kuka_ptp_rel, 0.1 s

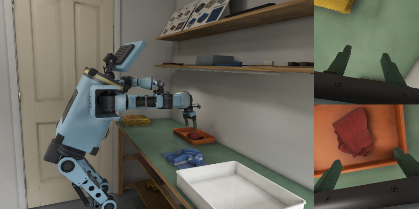R joints 116 5 -97 44 -95 73 -141, 705 -74 917, 26 1 -97, 4 -100 0, 100. L joints 129 38 -108 55 -75 87 -74, 644 373 983, 1 -2 -100, 100 1 1, 58. Torso joints 412. Base. Camera -155 -1409 1341, 39 90 -17, 92 -39 4

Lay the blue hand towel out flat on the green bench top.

R: PTP_REL {A1 0.66, A2 -0.17, A3 0.73, A4 -0.60, A5 1.83, A6 3.34, A7 -0.75}
L: PTP_REL {A1 0.02, A2 0.01, A3 0.00, A4 0.05, A5 -0.01, A6 0.00, A7 0.04}
